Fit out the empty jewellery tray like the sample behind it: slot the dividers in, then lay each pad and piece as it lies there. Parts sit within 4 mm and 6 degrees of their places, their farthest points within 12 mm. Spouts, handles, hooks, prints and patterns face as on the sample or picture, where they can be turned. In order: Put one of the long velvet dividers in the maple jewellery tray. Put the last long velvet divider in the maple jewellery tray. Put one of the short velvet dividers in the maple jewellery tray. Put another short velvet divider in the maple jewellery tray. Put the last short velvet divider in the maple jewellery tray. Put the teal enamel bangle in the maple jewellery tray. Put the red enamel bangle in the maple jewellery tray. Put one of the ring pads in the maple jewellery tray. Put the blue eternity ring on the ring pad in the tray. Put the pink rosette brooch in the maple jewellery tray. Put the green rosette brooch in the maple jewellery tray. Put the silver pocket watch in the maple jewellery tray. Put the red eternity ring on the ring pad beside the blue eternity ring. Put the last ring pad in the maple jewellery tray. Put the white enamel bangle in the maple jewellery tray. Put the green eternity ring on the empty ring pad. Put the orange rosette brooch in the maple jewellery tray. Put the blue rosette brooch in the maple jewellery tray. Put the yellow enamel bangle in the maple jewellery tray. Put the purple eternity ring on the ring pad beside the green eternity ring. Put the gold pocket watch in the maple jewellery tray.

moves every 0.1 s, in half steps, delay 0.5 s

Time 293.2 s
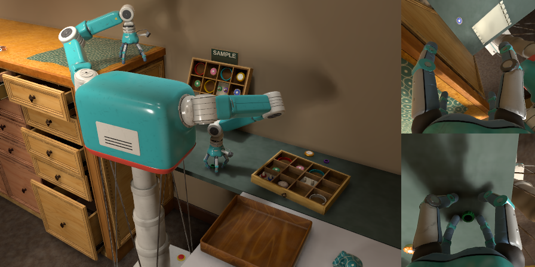C530 R516753607500600500400500500050t500468623i532500624m500532623r468500624e570660580 L415641683501600500589499454126t500573623i573500623m500427623r427500623e348614672

Rt500503499i494500498m500493498
hold
hold
hold
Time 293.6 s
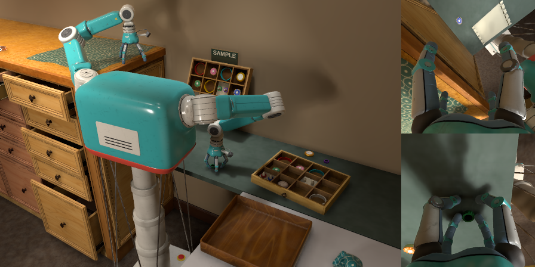C530 R516753607500600500400500500039t500474623i525500623m500526623r474500623e570660580 L415641683501600500589499454126t500573623i573500623m500427623r427500623e348614672

hold
R500478500
R502456499
R516438501
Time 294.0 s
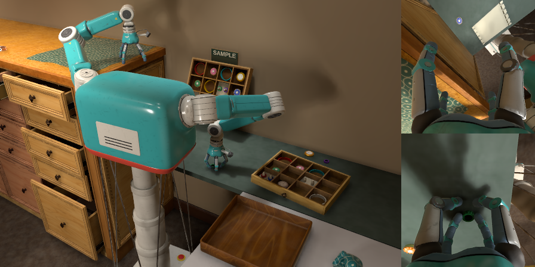C530 R516753607500600500400500500034t500477622i520500621m500525623r475500623e570660580 L415641683501600500589499454126t500573623i573500623m500427623r427500623e348614672

R537432502
R566446502
R590466499
R602484492
R604494486
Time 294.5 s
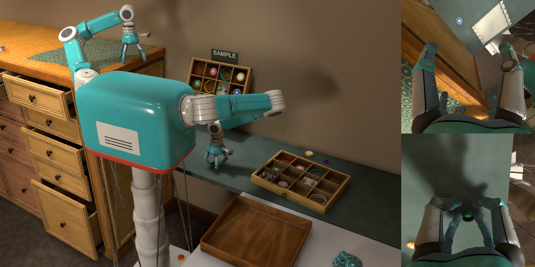C530 R517747607500600500400500500034t500477622i519500621m500525623r475500623e572654578 L415641683501600500589499454126t500573623i573500623m500427623r427500623e348614672

R602498478
R601498469e511472432
R599498462e506474437
R597498459e504482437
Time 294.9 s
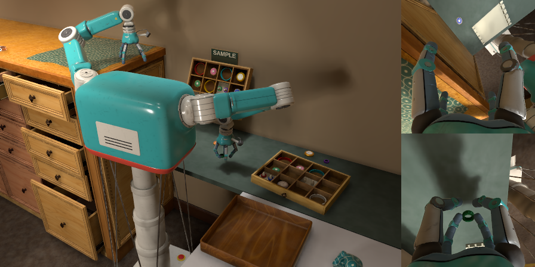C530 R533737607500600500400500500034t500477622i519500621m500525623r475500623e578643565 L415641683501600500589499454126t500573623i573500623m500427623r427500623e348614672

R594498455e502486436
R594496450500496500500e499484446
R592498448
R590498447501496498500
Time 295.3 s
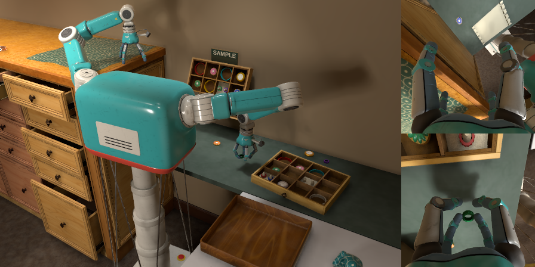C530 R555737602500600500400500500034t500477622i519500621m500525623r475500623e580637550 L415641683501600500589499454126t500573623i573500623m500427623r427500623e348615672

R590498447501496498500
R590498447500494500500
R592498448
R592498450500496500500
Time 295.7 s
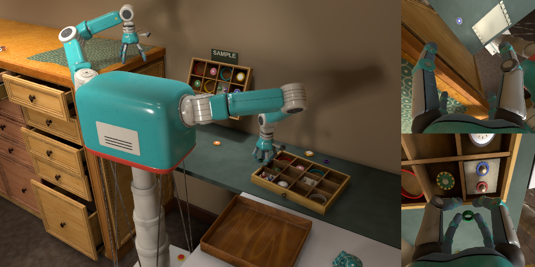C530 R576737591500600500400500498034t500477622i519500621m500525623r475500623e580634538 L415640683501600500589499454126t500573623i573500623m500427623r427500623e348614672

R588500457501496498500
R578506462501496498500
R558510473500496500500e503516511
R538514484e503514518
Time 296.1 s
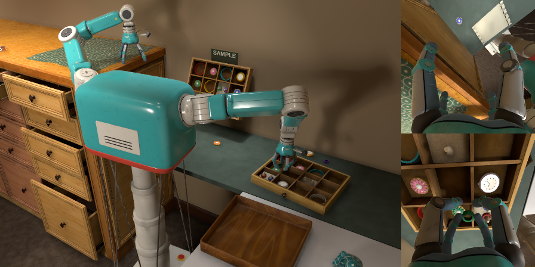C530 R596737580500600499400500495034t500477622i519500621m500525623r475500623e579634530 L415641683501600500589499454126t500573623i573500623m500427623r427500623e348614672

R518508495
R505502497
hold
hold
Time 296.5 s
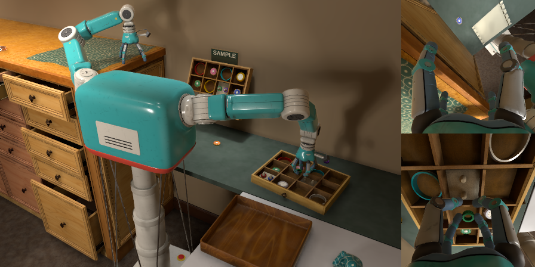C530 R615738570500600500400500493034t500477622i519500621m500525623r475500623e580637530 L415641683501600500589499454126t500573623i573500623m500427623r427500623e348614672

hold
hold
hold
hold
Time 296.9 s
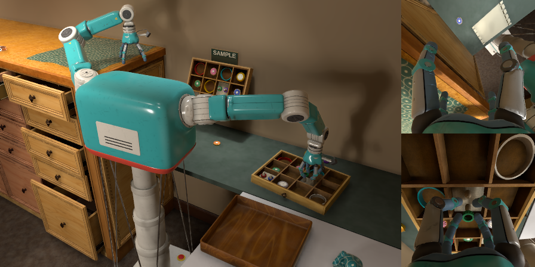C530 R618740569500600500400500492034t500477622i519500621m500525623r475500623e580638532 L415641683501600500589499454126t500573623i573500623m500427623r427500623e348614672

R498502499
R499508502
R499510502500498500500
R499510502
R498508499
R499508498
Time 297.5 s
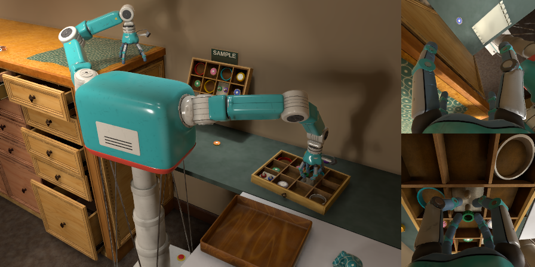C530 R618740569500600500400500492034t500477622i519500621m500525623r475500623e580638532 L415641683501600500589499454126t500573623i573500623m500427623r427500623e348614672

R499508498
R500510500
R500510500
R498508499
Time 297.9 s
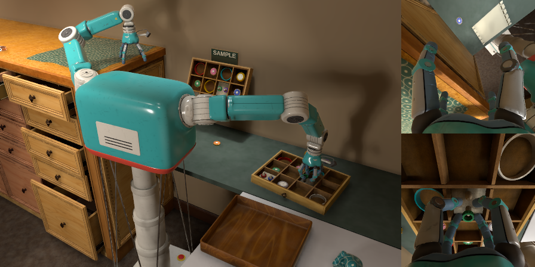C530 R618743570500600499400500491034t500477622i519500621m500525623r475500623e580640533 L415641683501600500589499454126t500573623i573500623m500427623r427500623e348614672

R498508499
R501508498
R501508498
R499508498
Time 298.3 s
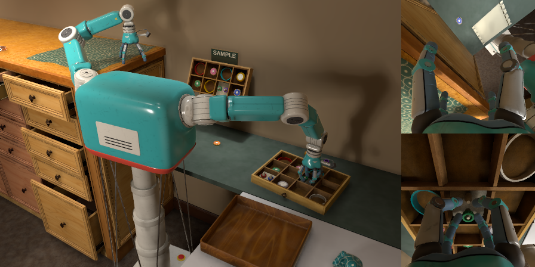C530 R618746570500600499400500491034t500477622i519500621m500525623r475500623e580642534 L415641683501600500589499454126t500573623i573500623m500427623r427500623e348614672

R498506499
Rm500495498
R499498498
hold
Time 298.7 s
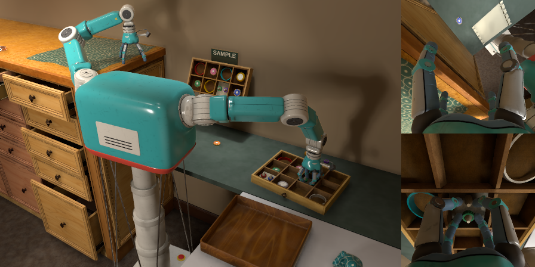C530 R618748570500600499400500491034t500477622i519500621m500525623r475500623e581643535 L415641683501600500589499454126t500573623i573500623m500427623r427500623e348614672

hold
hold
hold
R500498500
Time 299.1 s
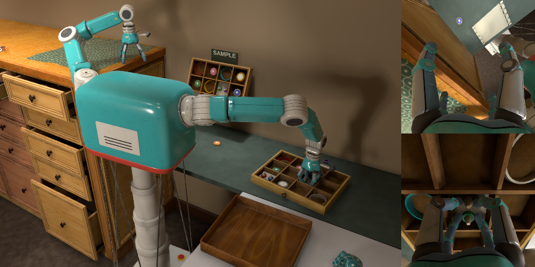C530 R618749569500600500400500491034t500477622i519500621m500525622r476500622e581644535 L415641683501600500589499454126t500573623i573500623m500427623r427500623e348614672

Ri501500500
Rt500498500i503500501m500498499r503500499
Rt500495501i507500502m500502500r498500500
Rt500493501i509500502m500504501r495500501
Rm500504501r495500501
Ri505500501m500504501r495500501
Rm500502500
Rm500501500
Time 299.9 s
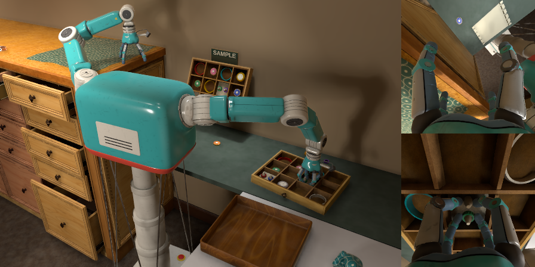C530 R618749570500600499400500491036t500476622i521500621m500526622r475500623e581644535 L415641683501600500589499454126t500573623i573500623m500427623r427500623e348614672

R500496500r496500500
Ri502500500
Ri501500500r499500500
hold
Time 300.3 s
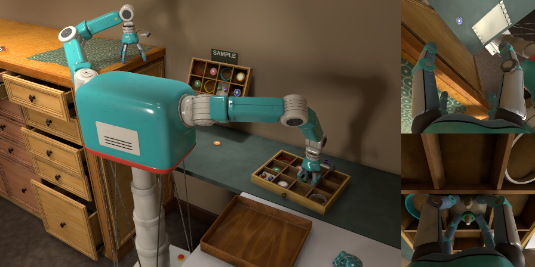C530 R618749570500600500400500491046t500470623i528500623m500529623r472500623e581644535 L415641683501600500589499454126t500573623i573500623m500427623r427500623e348614672

hold
R499478498r501500500
R499462498
R499470498
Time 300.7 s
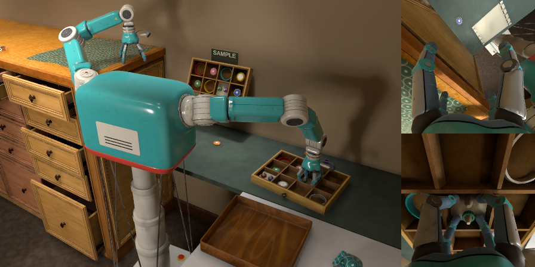C530 R618748570500600499400500491046t500470623i529500623m500530623r469500623e581644535 L415641683501600500589499454126t500573623i573500623m500427623r427500623e348614672

hold
hold
hold
R481470515502508499500t500504500i496500500m500496500r504500500
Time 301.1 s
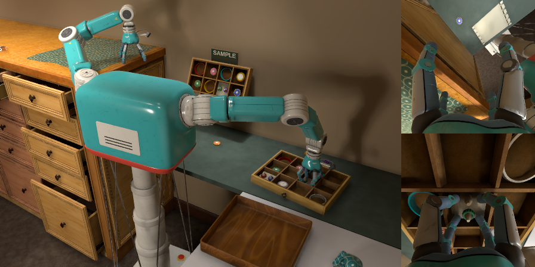C530 R618745569500600499400500492046t500470623i529500623m500530623r470500623e580641533 L415641683501600500589499454126t500573623i573500623m500427623r427500623e348614672

R461448534505516497500t500511500i488500500m500488500r512500500
R441456554505524497500t500511500i488500500m500488500
R427476566507530498500t500512500i487500500m500487500r512500500
R422490573509532498500i493500499m500492499
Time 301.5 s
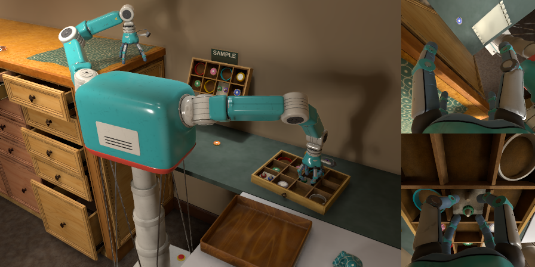C530 R618743570500600499400500491046t500470623i530500623m500530623r470500623e580640533 L415641683501600500589499454126t500573623i573500623m500427623r427500623e348614672

R422496573509532498500t500507497i489500495m500489495r511500495e503494532
R421498573509532498500t500503500i496500500m500496500r503500500
R418496574509532498500t500503499i495500498m500495498r506500498
R419498572509534498500t500511495i485500492m500485492r515500492
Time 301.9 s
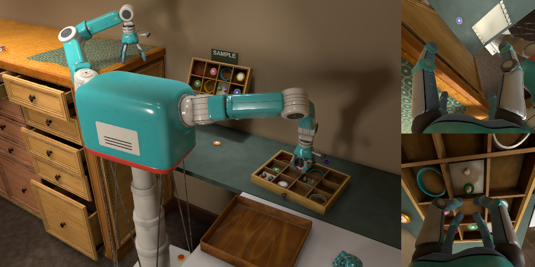C530 R606736581502600504400502508024t500482623i519500624m500519624r481500623e579634531 L415641683501600500589499454126t500573623i573500623m500427623r427500623e348614672

R421498573509534498500t500500501i499500500m500499500r501500500
R421496573510532501500t500506497i490500495m500490495r509500495
R421496573510532501500t500498502i504500503m500503503r496500503e496516563
R421498571510534501500t500502499i498500499m500497499r502500499e494516571
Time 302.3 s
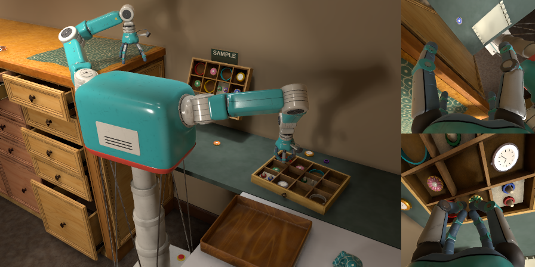C530 R589735598505599510405502531010t500488622i511500622m500511622r488500622e580634539 L415641683501600500589499454126t500573623i573500623m500427623r427500623e348614672

R421498573512534501500t500498502i504500503m500503503r497500503e490520572 Le500496500
R422498573512532501500t500503499i496500498m500496498r503500499
R421500571510532501500t500499501i502500502m500502501r498500502
R420494575512532501500i502500501
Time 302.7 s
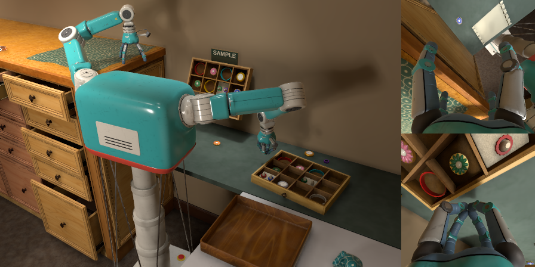C530 R572735614509598515415499553003t500491621i507500621m500508621r492500620e580637551 L415641683501600500589499454126t500573623i573500623m500427623r427500623e348615672

R421498573512532503500t500498501
R421498573513532504500
R421498573513530504500e458532573
R421498573513530504500e452526573
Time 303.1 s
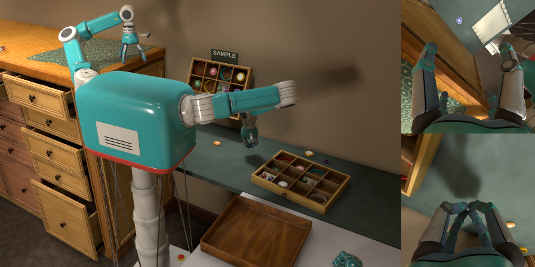C530 R555735631513597521431494572004t500491622i508500622m500508622r491500622e577643568 L415641683501600500589499454126t500573623i573500623m500427623r427500623e348614672

R423500571513530504500
R429512565513528506500
R438526555511524505500
R458532536508514502500
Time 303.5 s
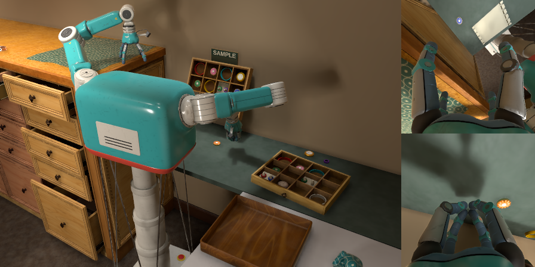C530 R539735645515595526447486584007t500489623i511500623m500510623r490500623e572648580 L415641683501600500589499454126t500573623i573500623m500427623r427500623e348614672

R478532517504508501500
R493520504
R498506499
hold
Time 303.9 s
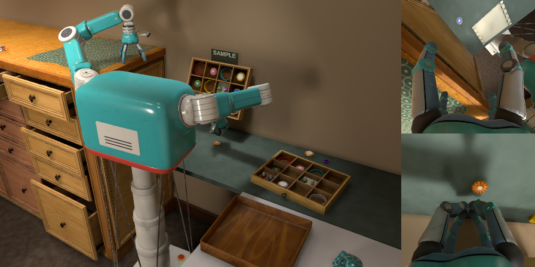C530 R522739662518593531469475592007t500489623i511500623m500510623r490500623e557658598 L415641683501600500589499454126t500573623i573500623m500427623r427500623e348614672

hold
R501498498
hold
hold
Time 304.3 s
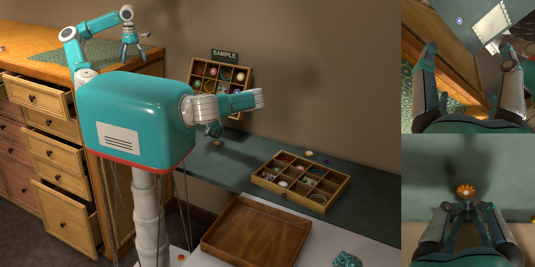C530 R519744665519593532472474592007t500489623i511500623m500510623r490500623e553663600 L415641683501600500589499454126t500573623i573500623m500427623r427500623e348614672

hold
R505506504
R510516507
R511520505
R508516502
R504508501
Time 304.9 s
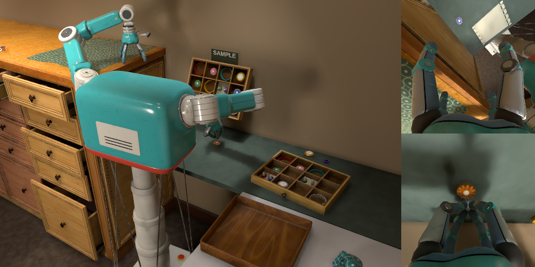C530 R520744665519593532472474592007t500489623i511500623m500510623r490500623e553663600 L415641683501600500589499454126t500573623i573500623m500427623r427500623e348614672

hold
hold
hold
R499498498
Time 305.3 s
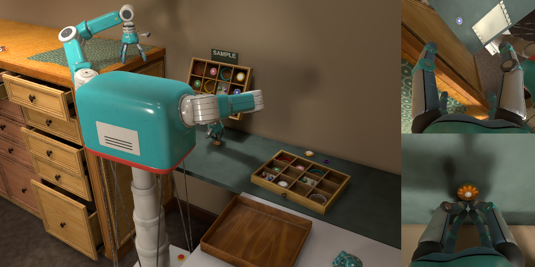C530 R522748666519593532472474592007t500489623i511500623m500510623r490500623e553665600 L415641683501600500589499454126t500573623i573500623m500427623r427500623e348614672

R499504498
R498508499
R498508499
R499508498e494502505
R501496498
hold
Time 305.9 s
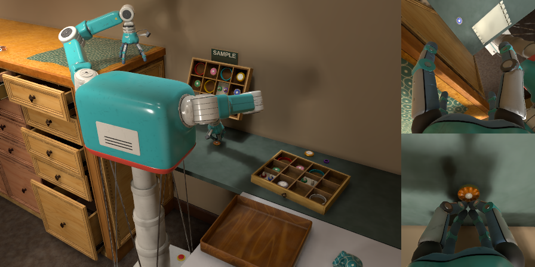C530 R522749666519593532472474592007t500489623i511500623m500510623r490500623e552666600 L415641683501600500589499454126t500573623i573500623m500427623r427500623e348614672

R500496500t500498501
hold
hold
hold
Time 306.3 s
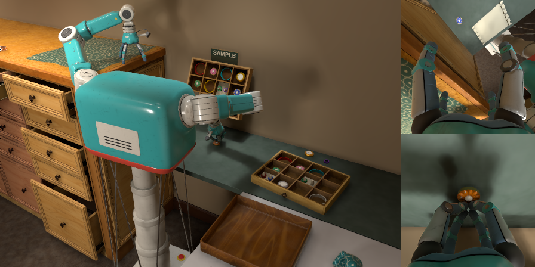C530 R522750666519593532472474592006t500491622i510500623m500510623r490500623e552666600 L415641683501600500589499454126t500573623i573500623m500427623r427500623e348614672

hold
R499500498
R499504498500498500500
hold
R499504498
R496504493
R494504484
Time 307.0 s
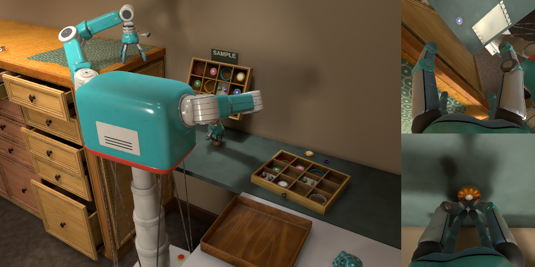C530 R522750666519593532472474592007t500490623i511500623m500510623r490500623e552666600 L415641683501600500589499454126t500573623i573500623m500427623r427500623e348614672

R491504474500500500500t500497502i502500501
R488504469
R487504465
R485504464t500496502
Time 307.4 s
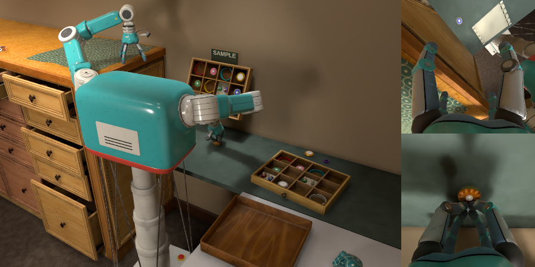C530 R522750666519593533471473592006t500491622i510500622m500510623r490500623e552666600 L415641683501600500589499454126t500573623i573500623m500427623r427500623e348614672

R487504467t500495502i503500502
R491504474
R494504484
Rt500494503i504500502
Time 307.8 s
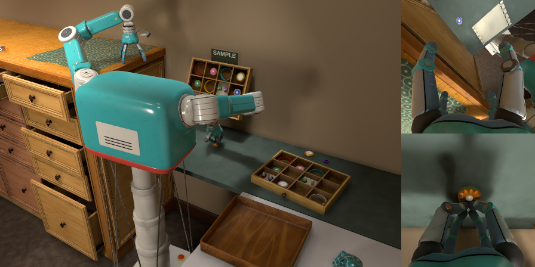C530 R519750661519592533471473592005t500491622i509500622m500510623r490500623e554666598 L415641683501600500589499454126t500573623i573500623m500427623r427500623e348614672

hold
Rt500494503
R501504496t500491503i507500502m500503501r497500500
R501492496t500481502i517500501m500511500r489500500
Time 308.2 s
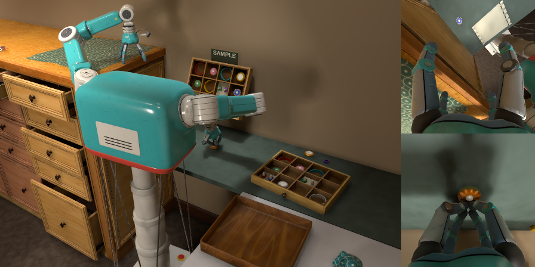C530 R517750657519592533471473592006t500491622i509500623m500510623r490500623e555667597 L415641683501600500589499454126t500573623i573500623m500427623r427500623e348614672

R501476496t500474501i528500500m500519500r481500500
R499456496495502503500t500469498i525500499m500520500r481500500
R497440495490506507500t500488498i512500499r486500500
R497448495484510512500t500500499i502500499
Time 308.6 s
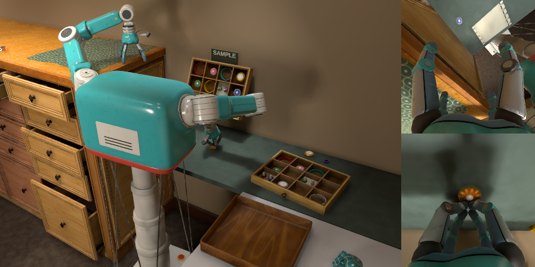C530 R517750656519593533471473592007t500490623i510500623m500511623r489500623e555667597 L415641683501600500589499454126t500573623i573500623m500427623r427500623e348614672

R495468494479512515500t500507500i498500500m500503500
R495486494477514516500i498500500
R493496494477514516500t500503500
R492508491477512516500e489506509
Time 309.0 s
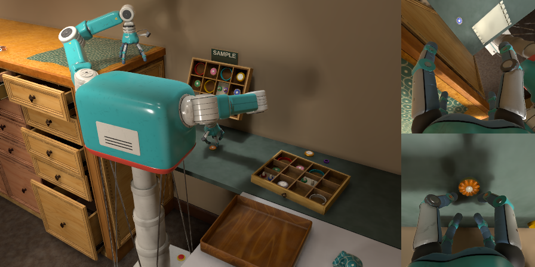C530 R517742656517594529474476593056t500460623i535500623m500530623r471500623e557662597 L415641683501600500589499454126t500573623i573500623m500427623r427500623e348614672

R494518492480510513500
R497526495485508508500
R499530498493504504500
R499520498
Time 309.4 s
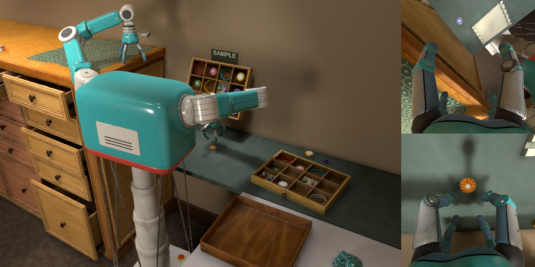C530 R516738654507599511485490598052t500467623i533500623m500532623r468500623e557660598 L415641683501600500589499454126t500573623i573500623m500427623r427500623e348614672

R499508498
hold
hold
hold
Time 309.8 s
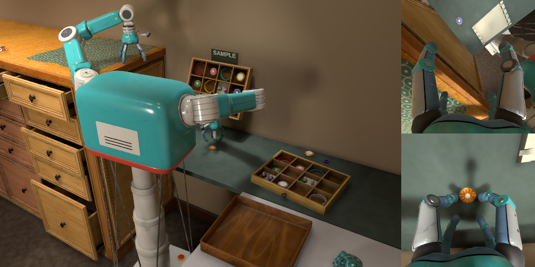C530 R515744653500600500492500600052t500467623i533500623m500532623r468500623e554664599 L415641683501600500589499454126t500573623i573500623m500427623r427500623e348614672

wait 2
R498516493500502500500
R496534491
R496536493
R499526496
R501514498
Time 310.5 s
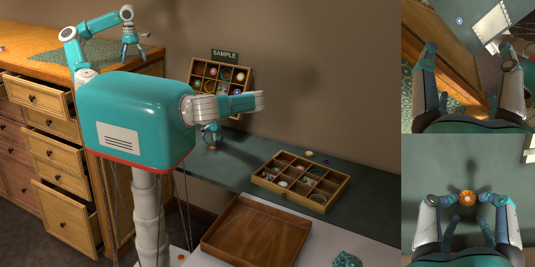C530 R515746653500600500491500600052t500467623i533500623m500532623r468500623e554664599 L415641683501600500589499454126t500573623i573500623m500427623r427500623e348614672

hold
hold
R499500498t500504500i496500500m500496500r504500500
R499502498m500495500r505500500
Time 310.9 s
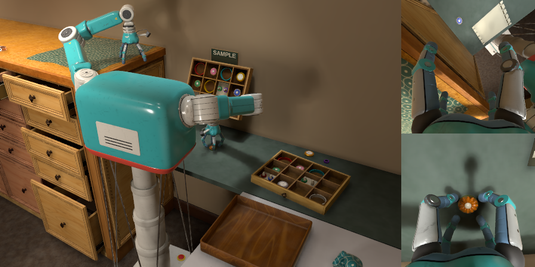C530 R514752652500600500492500600052t500467623i533500623m500532623r468500623e552669599 L415641683501600500589499454126t500573623i573500623m500427623r427500623e348614672

Rt500504500i496500500
R499502498t500504500i496500500m500495500r505500500
Rt500504500i496500500m500495500r505500500
Rt500504500i496500500
Rt500504500i496500500m500495500r505500500
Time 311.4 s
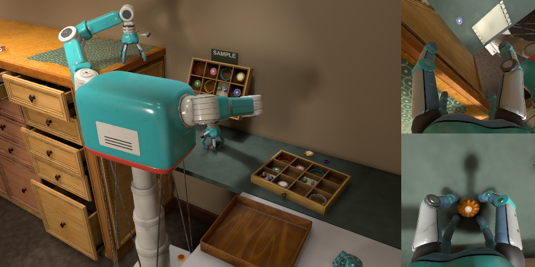C530 R514754652500600500492500600049t500469623i532500623m500531623r469500623e552669599 L415641683501600500589499454126t500573623i573500623m500427623r427500623e348614672

Rt500504500i496500500
Rt500499500i498500500m500501500r505500500
Rt500501500m500498500r501500500
R499500496t500505498i493500498m500492498r507500498
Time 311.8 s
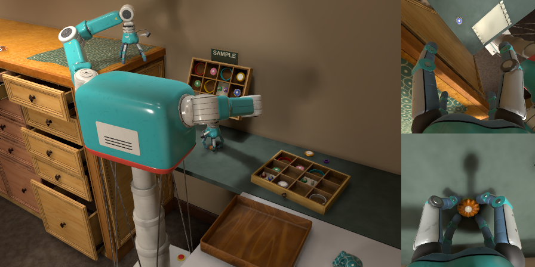C530 R514754652500600500492500600039t500474623i527500623m500527623r473500623e552669599 L415641683501600500589499454126t500573623i573500623m500427623r427500623e348614672

R499484496t500510496i487500495m500487495r512500495
R501462496t500511495i484500493m500484493r515500493
R509436490i485500494m500485494r514500494
R522426475t500510496e539450480
R543440454e553452459
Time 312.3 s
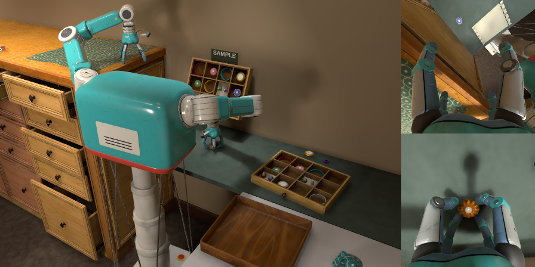C530 R514753652500600500492500600036t500476623i525500623m500525623r476500623e552669599 L415641683501600500589499454126t500573623i573500623m500427623r427500623e348614672

R559460434e562462439
R568480422e562474424
R571492421e554482420
R573498421e549480416
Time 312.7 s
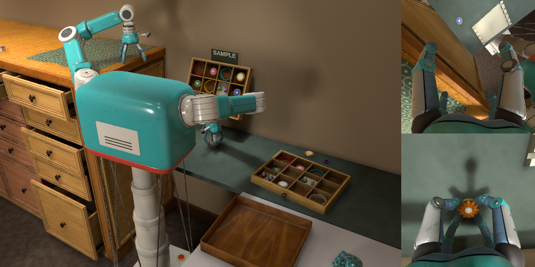C530 R516742649500600500492500600034t500477623i524500623m500524623r477500623e557662596 L415641683501600500589499454126t500573623i573500623m500427623r427500623e348614672

R571498421e544474413
R571498421
R570498423
R572498423
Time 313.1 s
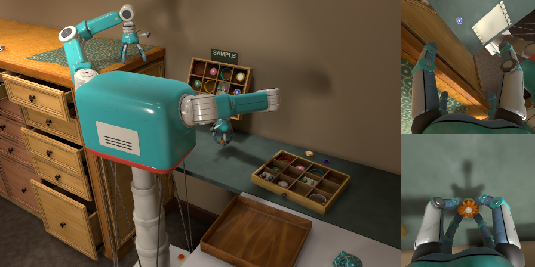C530 R531737634500600500492500600034t500477623i524500623m500524623r477500623e570656581 L415641683501600500589499454126t500573623i573500623m500427623r427500623e348614672

R573498421
R571498421499500502500
R570498423
R570498423
